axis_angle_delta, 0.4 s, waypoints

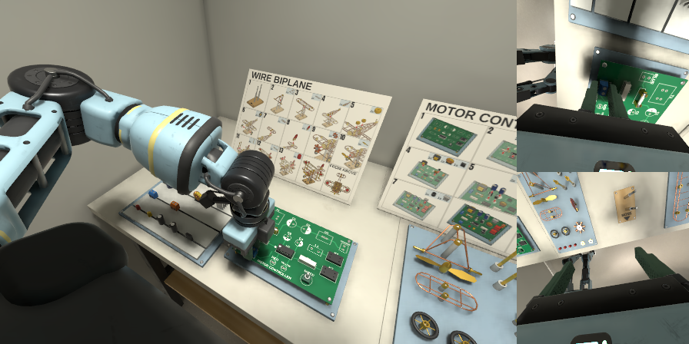R 413 -384 324, 0 0 -100, 0 -100 0, 110. L 397 199 31, 0 0 -100, 100 1 0, 20. Base. Head 31 41. Camera 172 44 492, 64 39 -66, 52 -85 0

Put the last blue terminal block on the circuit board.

right position: 0.0 0.0 0.0
left position: 0.1 4.9 2.9; rotation: 0.00 -0.01 1.00 13.2; gripper: 3.2
